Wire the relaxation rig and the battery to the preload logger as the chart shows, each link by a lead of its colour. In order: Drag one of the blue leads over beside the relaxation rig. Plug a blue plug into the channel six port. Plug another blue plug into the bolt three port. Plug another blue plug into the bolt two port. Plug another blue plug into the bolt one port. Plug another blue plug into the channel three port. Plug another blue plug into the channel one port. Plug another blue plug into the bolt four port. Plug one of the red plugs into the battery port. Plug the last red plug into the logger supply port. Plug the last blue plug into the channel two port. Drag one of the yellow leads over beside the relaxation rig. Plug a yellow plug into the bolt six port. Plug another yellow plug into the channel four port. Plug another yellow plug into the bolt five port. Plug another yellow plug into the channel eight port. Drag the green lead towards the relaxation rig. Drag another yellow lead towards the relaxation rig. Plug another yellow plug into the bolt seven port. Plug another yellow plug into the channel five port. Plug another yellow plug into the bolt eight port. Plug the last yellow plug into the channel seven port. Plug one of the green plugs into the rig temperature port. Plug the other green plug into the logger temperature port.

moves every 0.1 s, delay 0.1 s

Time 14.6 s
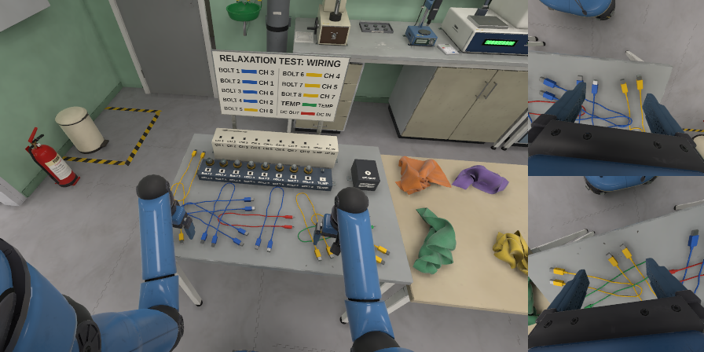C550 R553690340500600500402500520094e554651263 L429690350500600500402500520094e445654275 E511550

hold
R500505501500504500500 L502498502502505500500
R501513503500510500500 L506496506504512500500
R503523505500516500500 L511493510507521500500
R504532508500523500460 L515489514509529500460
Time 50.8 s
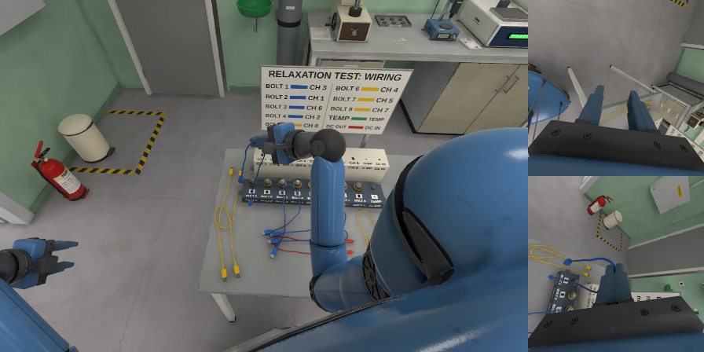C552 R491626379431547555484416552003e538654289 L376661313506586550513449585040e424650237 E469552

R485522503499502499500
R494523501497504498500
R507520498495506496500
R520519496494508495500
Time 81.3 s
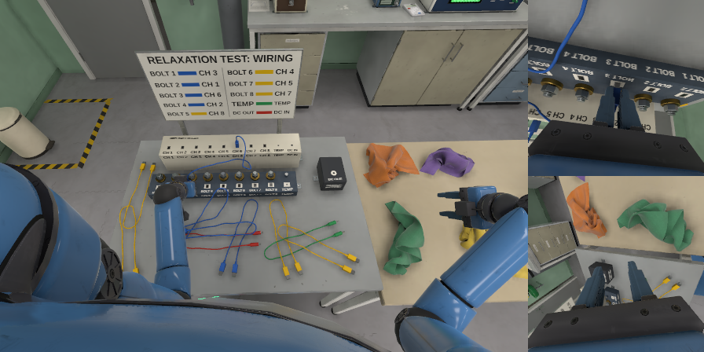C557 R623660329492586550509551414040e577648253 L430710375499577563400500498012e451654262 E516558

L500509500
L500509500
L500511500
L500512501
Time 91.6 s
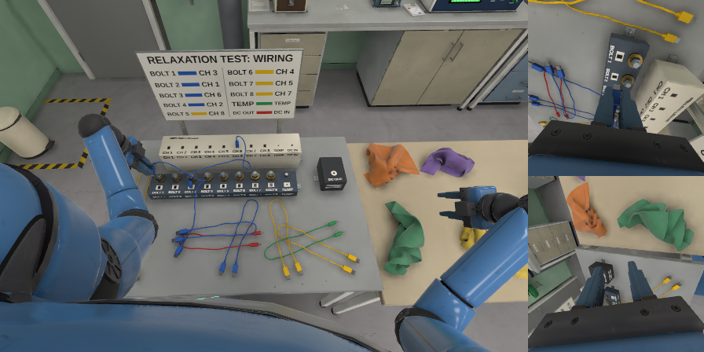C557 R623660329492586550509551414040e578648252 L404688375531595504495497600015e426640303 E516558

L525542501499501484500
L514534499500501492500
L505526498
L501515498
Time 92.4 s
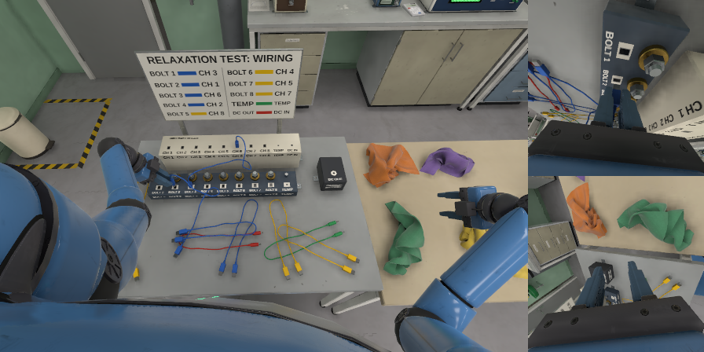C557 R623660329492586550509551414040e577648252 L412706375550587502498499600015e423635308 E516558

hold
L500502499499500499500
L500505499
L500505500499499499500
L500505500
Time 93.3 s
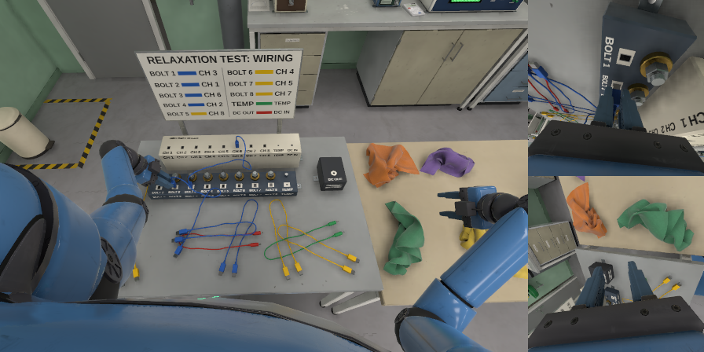C557 R623660329492586550509551414040e577648252 L412710375551586501497500600015e421633310 E516558

L500508499
L501508499
L501510499
L501512499
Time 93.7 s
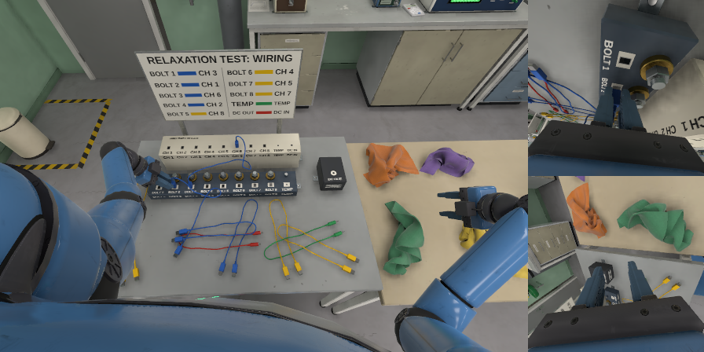C557 R623660329492586550509551414040e577648253 L412711376552586501497500600015e420632312 E516558

L501513499
hold
L501507499
L501505499
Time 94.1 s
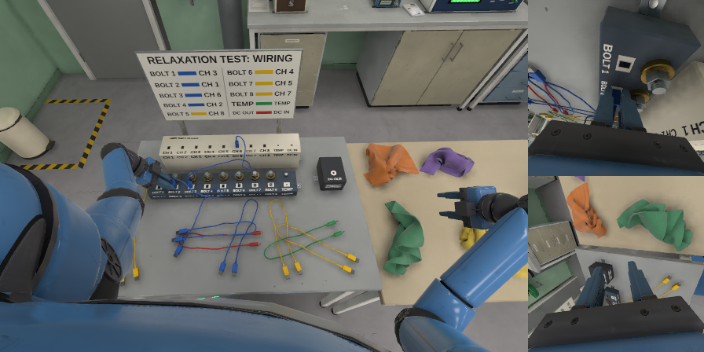C557 R623660330492586550509551414040e577648253 L412712376552585501497500600015e419631313 E516558

L501502499
L501500499
hold
hold
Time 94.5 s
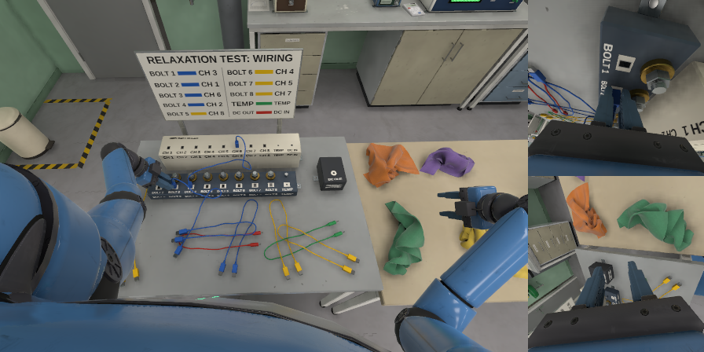C557 R623660329492586550509551414040e577648252 L412712375551586501497500600015e421632311 E516558

L501500499
hold
L501500500500500500513
hold
L500500500499500499500
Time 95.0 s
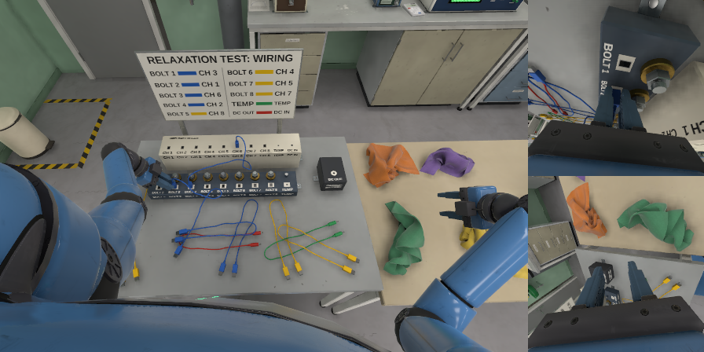C557 R623660329492586550509551414040e577648252 L412712375551586501497500600015e421633311 E516558

hold
hold
L500500501
hold
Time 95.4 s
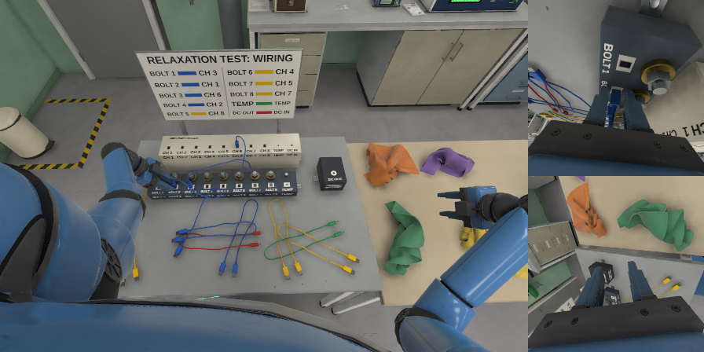C557 R623660329492586550509551414040e577648252 L412712375552586501497501600027e420632312 E516558

hold
hold
hold
hold
L494489501
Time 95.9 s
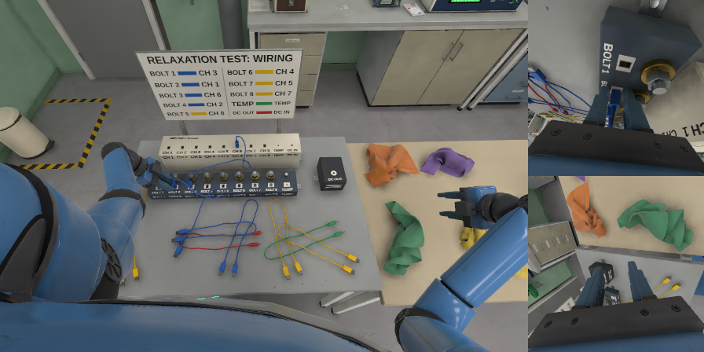C557 R623660329492586550509551414040e577648252 L412712375552586500497501600027e420631312 E516558

L488477501
L485468497500499503500
L486464493500499508508
L492467489499499513500
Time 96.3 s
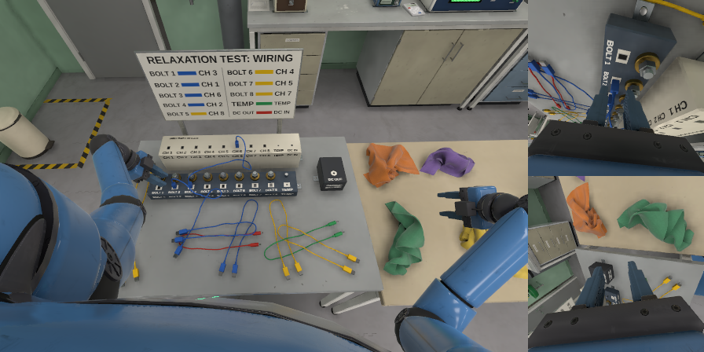C557 R623660329492586550509551414040e578648252 L407701375548588501496501600028e420633309 E516558

L498473485499498517500
L503477482500497520500
L507479478501497523500
L511482471501496527500
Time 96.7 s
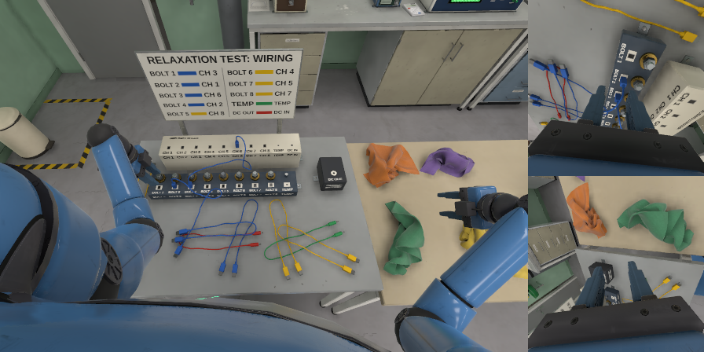C557 R623660329492586550509551414040e577648252 L406689368522597503492499600036e429643299 E516558

L516486464499494529500
L523499461495493530500
L529514462492493531500
L531527467491493529500
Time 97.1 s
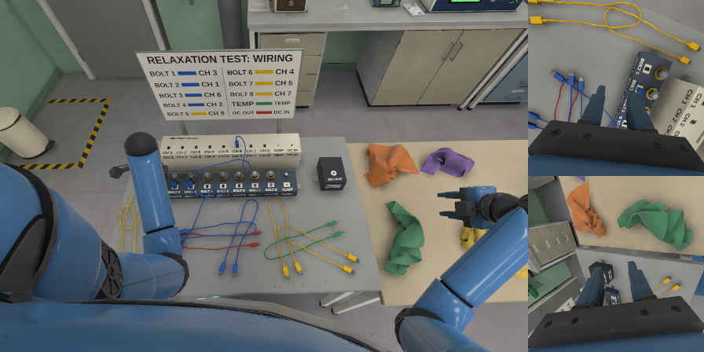C557 R623660329492586550509551414040e577648252 L415686353478598499484497599036e445651281 E516558

L531534474491494527500
L531538478492495525500
L531538480494496523500
L527533484495498520500
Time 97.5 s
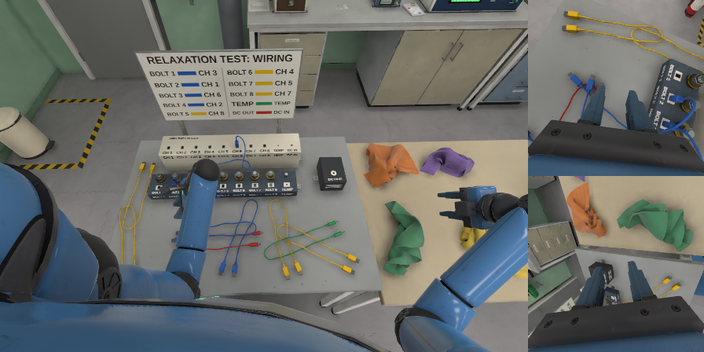C557 R623660329492586550509551414040e577648252 L427699342445582486477501597036e452653271 E516558

L522527489496499516500
L516519493498499511500
L511512496499499506500
L505506498499500502500
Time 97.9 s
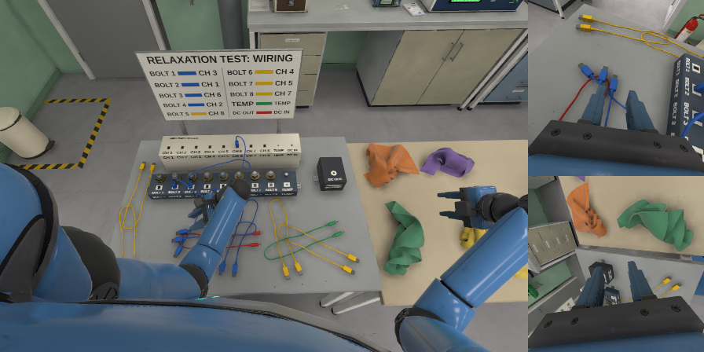C557 R623660329492586550509551414040e577648252 L437712337425563480474499597036e456653275 E516558

L501502500
hold
hold
L489506496500502500488
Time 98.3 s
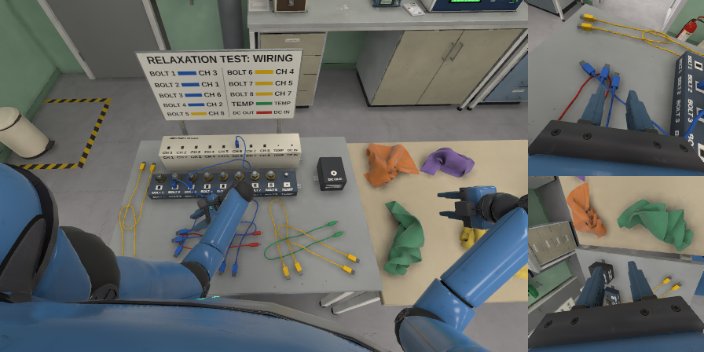C557 R623660329492586550509551414040e577648252 L438713337424562480474500597036e457652277 E516558

L479512493499504501500
L477515493
L480515495500501500500
L485513497
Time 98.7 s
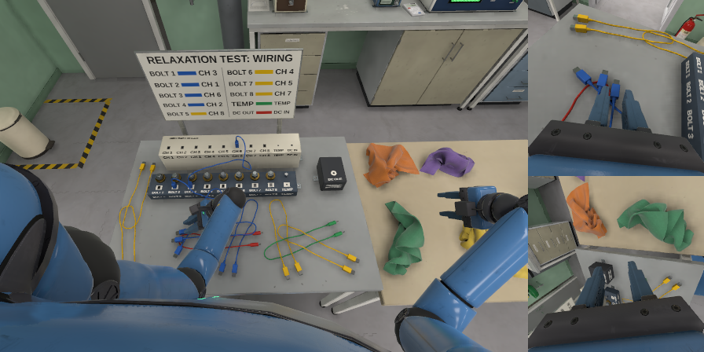C557 R623660329492586550509551414040e577648252 L430718334423561482478500597024e455653274 E516558

L490509497
L495505498
hold
hold
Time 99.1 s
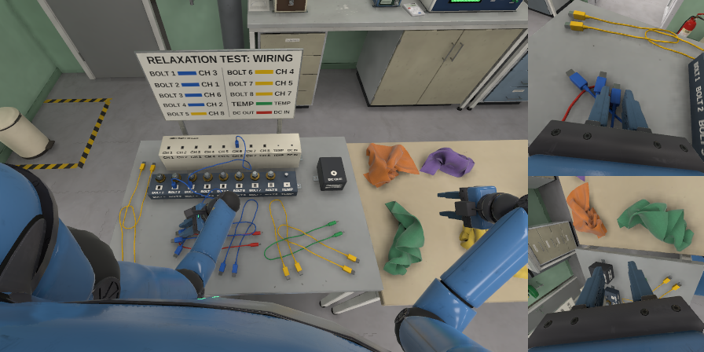C557 R623660329492586550509551414040e577648252 L426722333423561482478500598024e454653273 E516558

hold
L499500500500501500476
hold
hold
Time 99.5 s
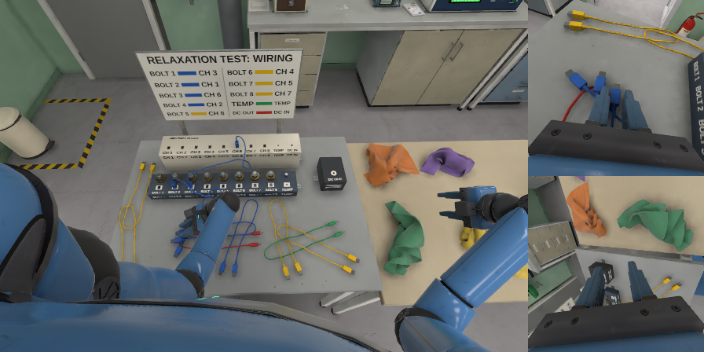C557 R623660329492586550509551414040e577648252 L426722333423561483479500598024e454653273 E516558

hold
hold
hold
hold
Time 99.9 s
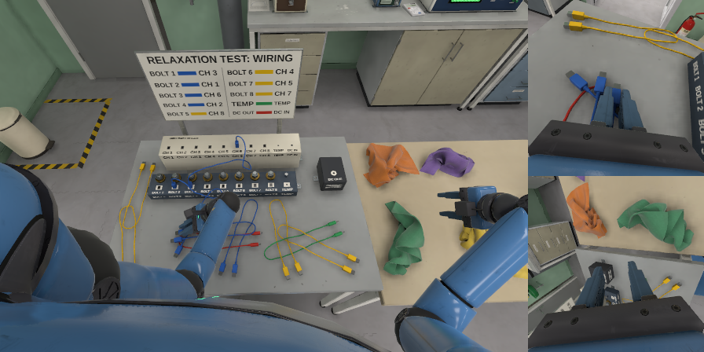C557 R623660329492586550509551414040e577648252 L426722333423561483479500598015e454653273 E516558

L499489500500500501500
L501478500500500500500
L508472506500501491500
L516470512501502481500
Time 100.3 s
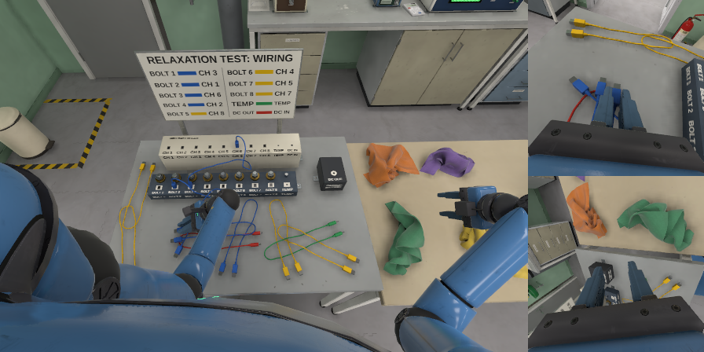C557 R623660329492586550509551414040e577648252 L427716334424563483479501598015e453653270 E516558

L522475516501503475500
L524481518501504472500
L524484518502505471500
L524485517503506472500
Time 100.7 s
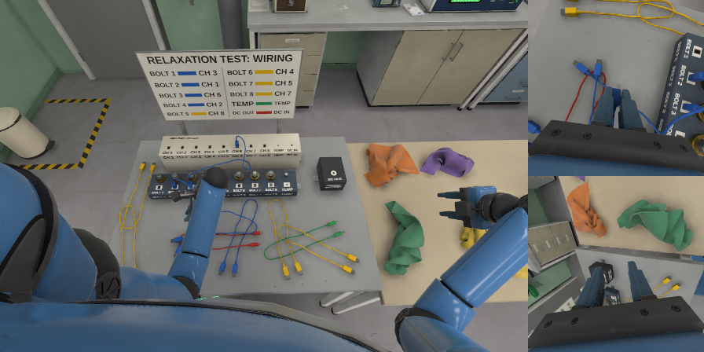C557 R623660329492586550509551414040e577648252 L436705341453588488486506599015e452654269 E516558

L521487514503505476500
L515490510502504482500
L508495505501502490500
hold
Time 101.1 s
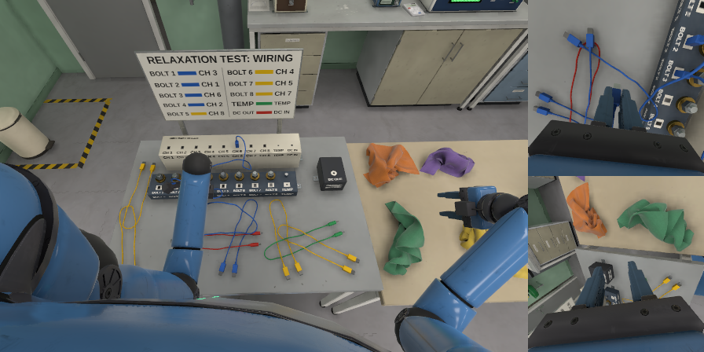C557 R623660329492586550509551414040e577648252 L444700346483598494495505600015e451653271 E516558

hold
L500500500 B501500501
B504505510
B511515526
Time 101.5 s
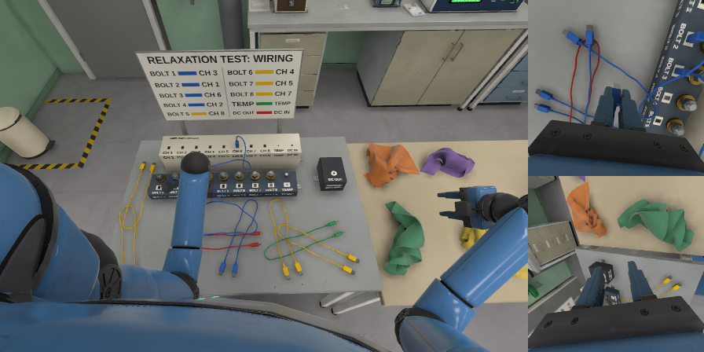C557 R623660329492586550509551414040e577648252 L445700347484599494495505600015e451653271 E516558

B519525542
B524531554
B526535561
B525535561
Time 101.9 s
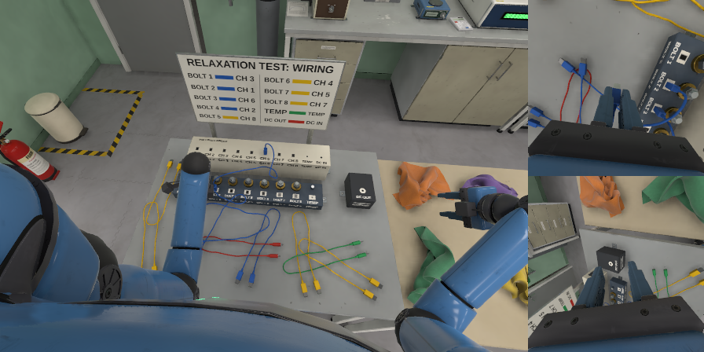C557 R623660329491586550509551414040e578648249 L444700347484598494495505600015e453653270 E516557

B523531555
B517523542
B510514525
hold
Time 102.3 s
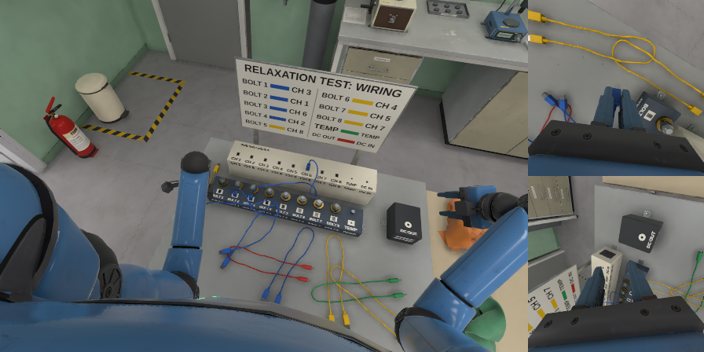C558 R624660328492587549509550414040e580648249 L446701345485599493495506600015e454653269 E516558

hold
hold
hold
hold
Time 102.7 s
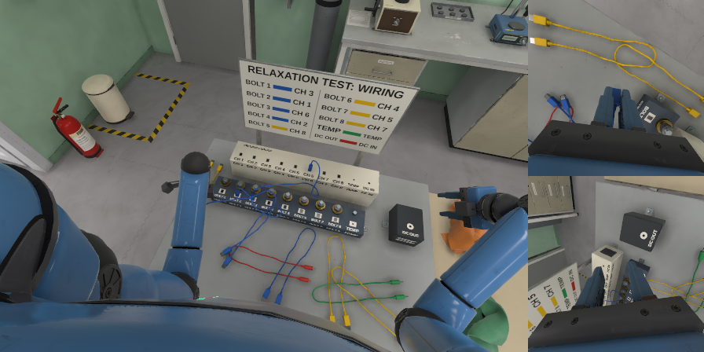C557 R623660330491586550509551414040e576648253 L444700347484598494495505600015e450653272 E516557

hold
hold
hold
hold
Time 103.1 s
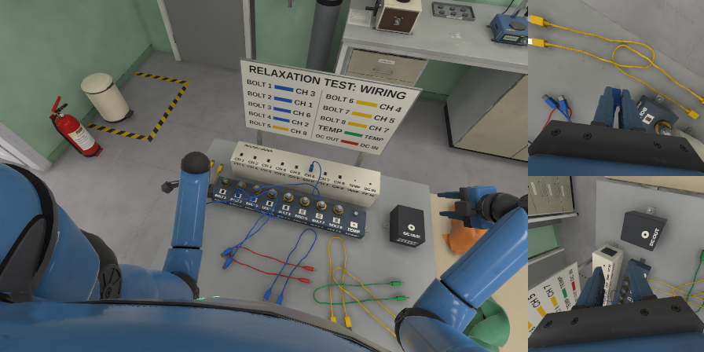C558 R624660329492586550509550414040e578648252 L445701346484599494495506600015e452653270 E516558

hold
L501487504502502495500
L503475511505504490500
L509468525508506486500
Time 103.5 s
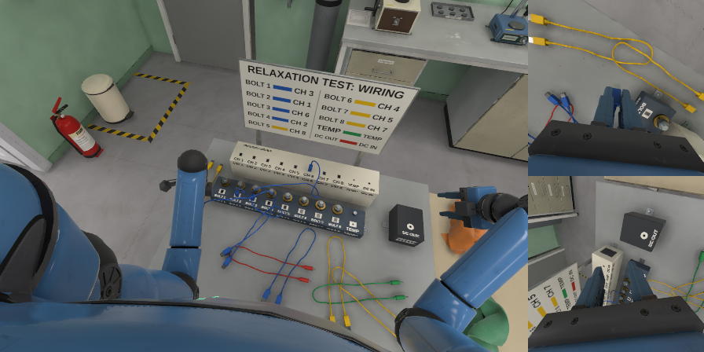C557 R623660329492586550509551414040e577648253 L445698347487599495496504600015e451653271 E516558

L516469538508508482500
L521484541503510476500
L523503538497513472500
L519518528494513472500
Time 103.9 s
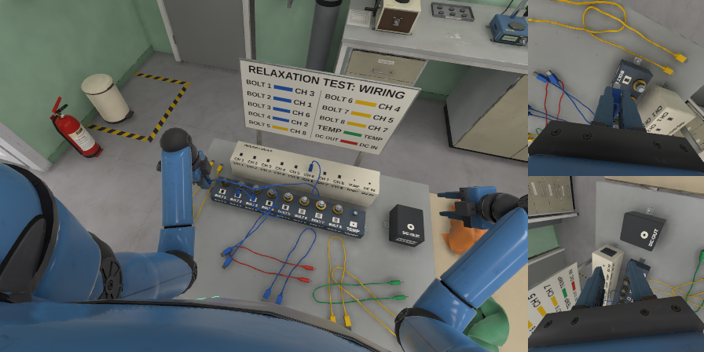C557 R623660329492586550509551414040e577648253 L453687364520598503510495599015e449651283 E516558

L513526517492512475500
L509529508493509481500
L506529503496506487500
L503527500498503493500
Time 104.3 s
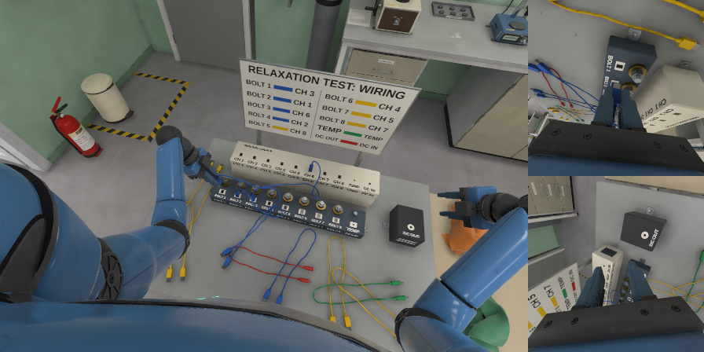C557 R623660329492586550509551414040e578648252 L459699370551585486526500597015e444645298 E516558

L501522499
L500513499
hold
hold
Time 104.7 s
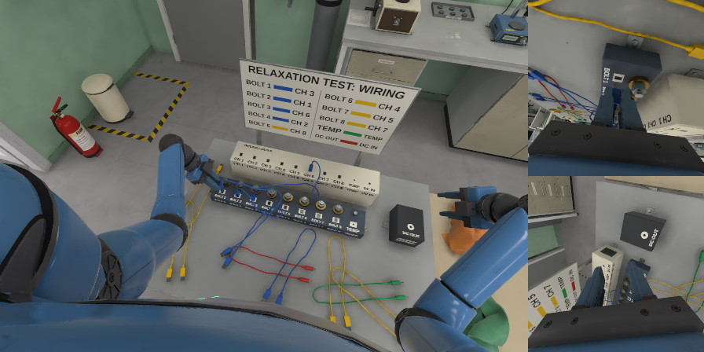C557 R623660329492586550509551414040e577648252 L459706370554583485527500596015e443643302 E516558

hold
L500501500
L500503500
L499504501
L499505501
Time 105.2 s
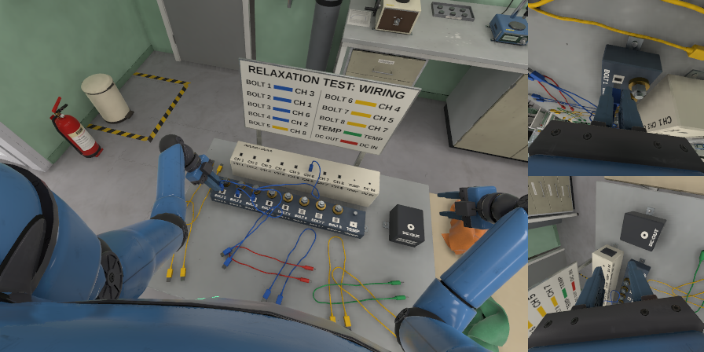C557 R623660329492586550509551414040e577648252 L459707370554583485528500596015e443643302 E516558

L499505501
L500505500
L500505500
L500506499
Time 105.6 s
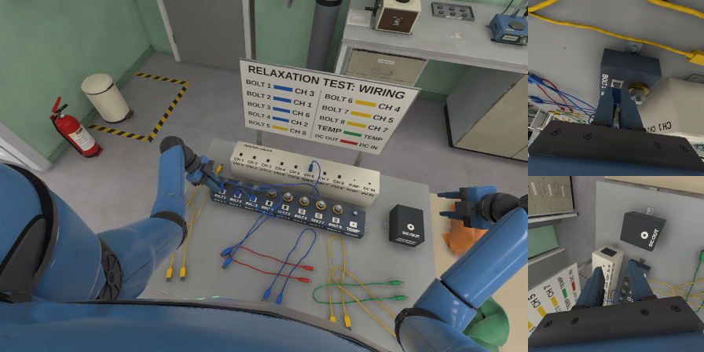C557 R623660329492586550509551414040e577648252 L459709371554583485527500596015e442643303 E516558

L500507500
L500508500
L501508500
L501510500500499501500
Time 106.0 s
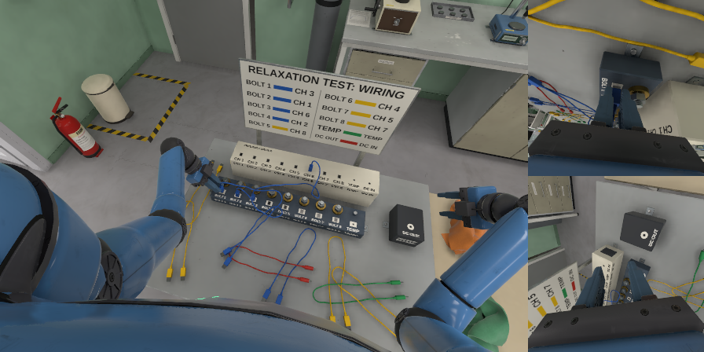C557 R623660329492586550509551414040e577648253 L458711371554583485528500596015e442642305 E516558

L501511499
L500510499
L500506499
L500504499
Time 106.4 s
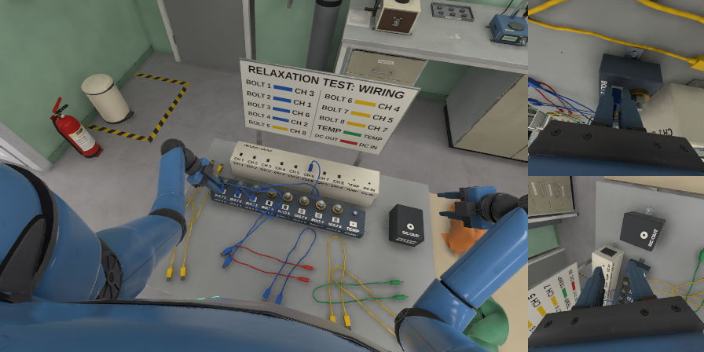C557 R623660330492586550509551414040e577649253 L458712372555582485527500596015e442642306 E516558

L501502500
L501499500
hold
hold
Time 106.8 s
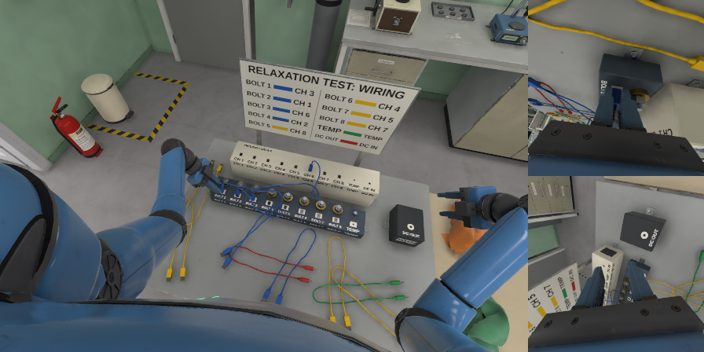C557 R623660329492586550509551414040e577648252 L459712371554583485527500596015e442642304 E516558

L500498499
hold
hold
L500499500500500500513
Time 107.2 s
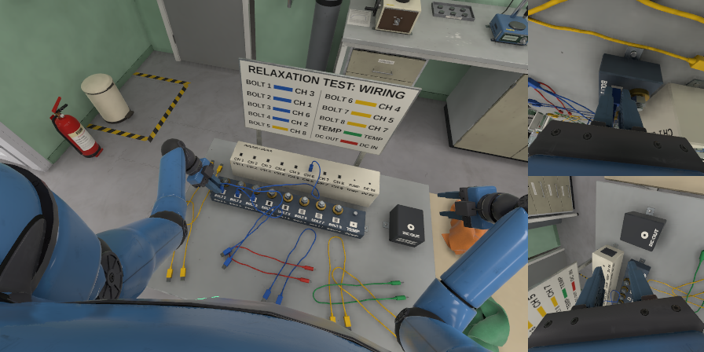C557 R623660329492586550509551414040e577648252 L459712371553583485527500596015e442643303 E516558

L500500501
hold
hold
hold
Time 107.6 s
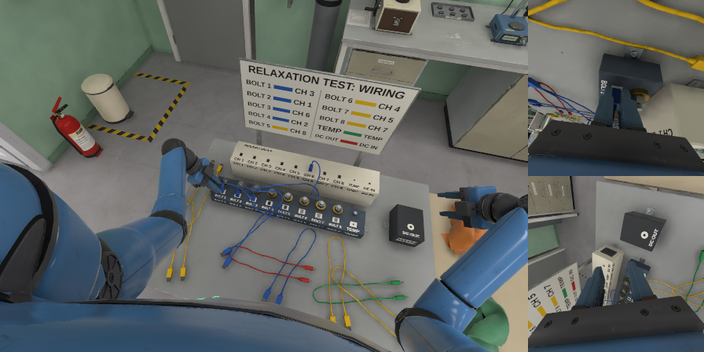C557 R623660329492586550509551414040e577648253 L459712371553583485527500596018e442642304 E516558

hold
hold
hold
R494502501499505505500 L494490501500499500500
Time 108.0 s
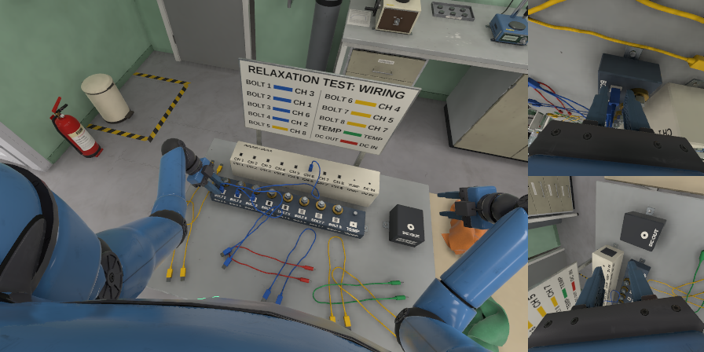C557 R623660329492586550509551414040e577648252 L459712371553583485527500596028e442642304 E516558

R487506502497511511500 L489479503
R479509503495517517500 L488466505503503500500
R474511504493522522496 L490455507507506501512
R472512504491524523500 L501451509514510503500
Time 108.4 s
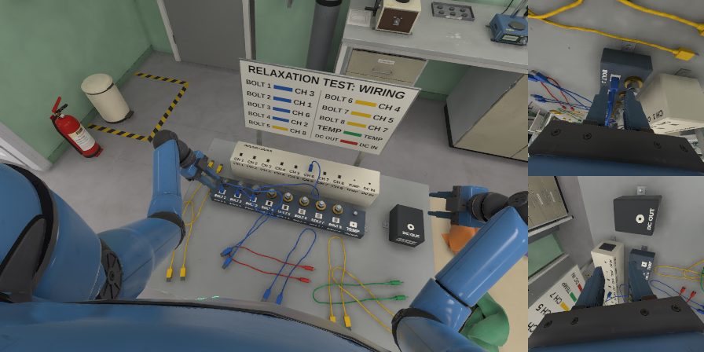C557 R617663330484586548482545413040e576649252 L454701373553584487529496596028e441643303 E516558

R472512504490525523500 L513451509520515504500
R472511503489525523500 L522453508523517505500
R472510503488524523500 L527454507525517506500
R472509503487524522500 L528456506526517506500
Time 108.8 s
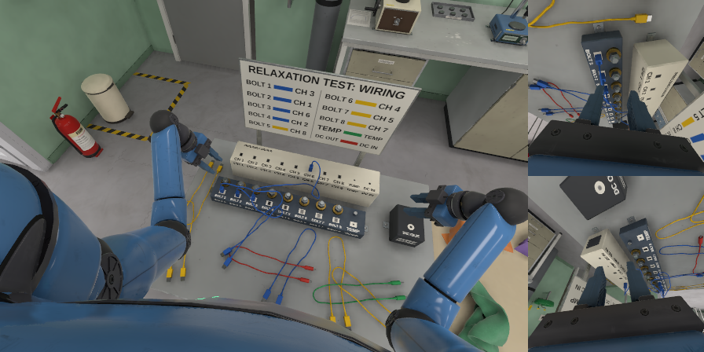C557 R604668332471586542438517423036e573650252 L460679377545589504550471582040e445645299 E516558

R472509502486524521500 L527458505526516506500
R471508501485524520500 L523464504522514505500
R471507500484523520500 L518472503517511503500
R472507499482523519500 L510485501510506501500
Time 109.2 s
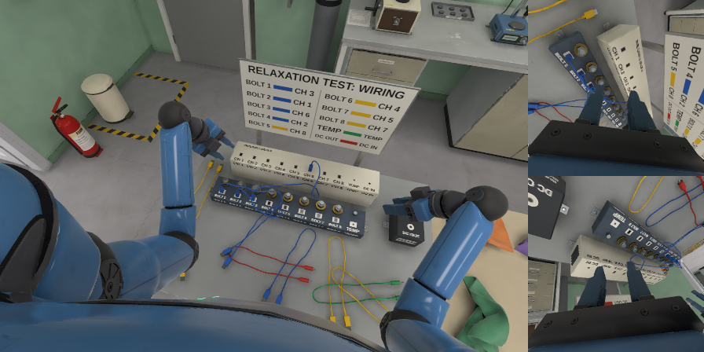C557 R591672333458583537415479452036e570650252 L471662379541588526568452555040e449648293 E516558

R472507499481523519500 L504495500
R472506499480523518500
R473506498479522517500
R473505498478522517500
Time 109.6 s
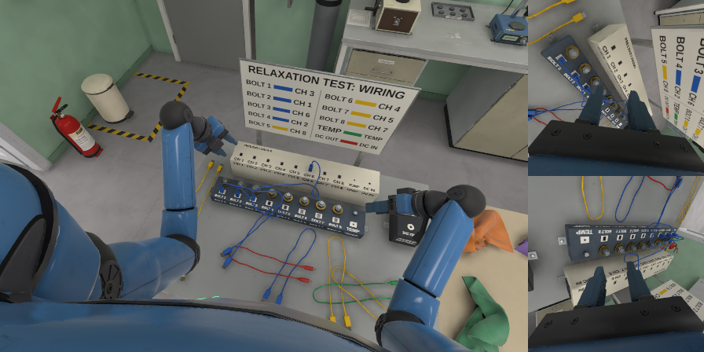C557 R579675333447579529416446494036e568651251 L473660379541586530570449550040e450648292 E516558

R473504497477522516500
R473504496477521515500
R474504495477520514500
R479503496480517511500
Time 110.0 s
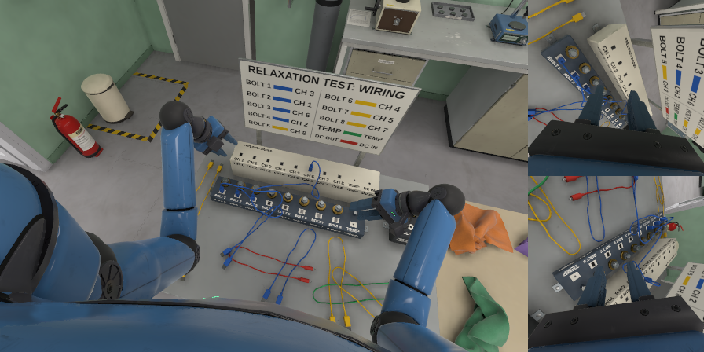C557 R567678332437574522437434540036e566651251 L473660379541586530570449550040e450648292 E516558

R484502497484513509500
R491501499491507505500
L500500500
hold
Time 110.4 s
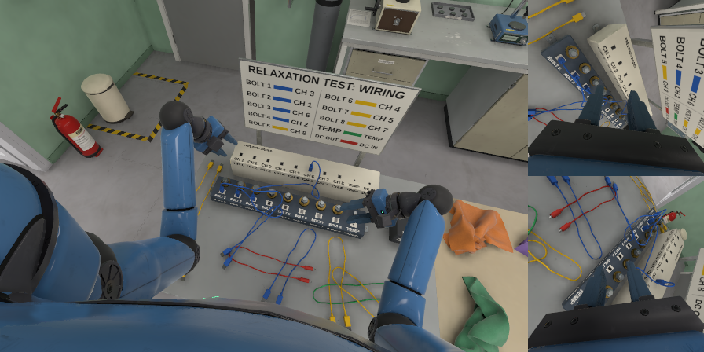C557 R561678331432571518452438562036e565651250 L473660379541586530570449550040e450648292 E516558

hold
B500500501
B500501507
B498501519
B497501532
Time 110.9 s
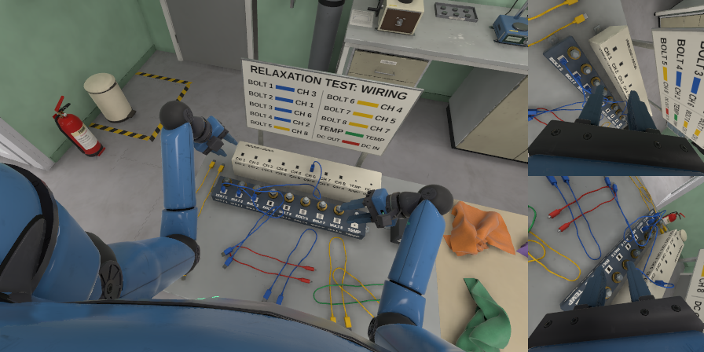C557 R561678331432571518452438562036e564651250 L472660379541586530570449550040e450648292 E516558

R498499499500500500500 B496501544
B495501554
B494501562
B494501569
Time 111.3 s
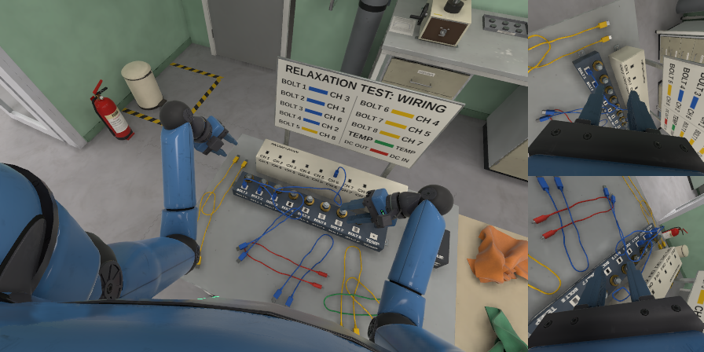C557 R561678330432571518452438562036e565651250 L473660379541586530570449550040e450648292 E516558

B494502572
B493502574
B493501572
B494501568
